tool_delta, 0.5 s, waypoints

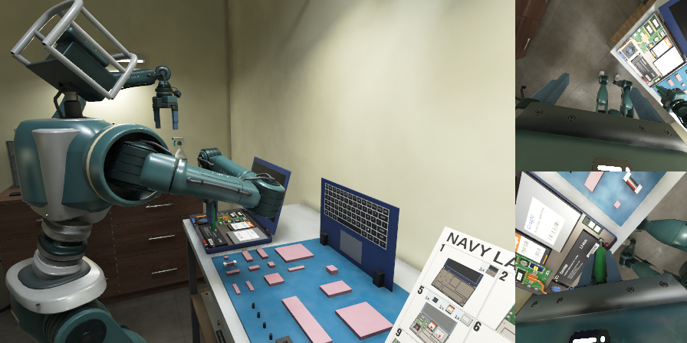R -154 374 961, -1 100 1, -33 0 -95, 17. L -380 84 1271, 0 100 0, 78 0 -62, 110. Base. Camera 490, 0 21 98, 100 1 0

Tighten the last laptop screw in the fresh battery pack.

R501500496500500451484 L501500500 B500500500
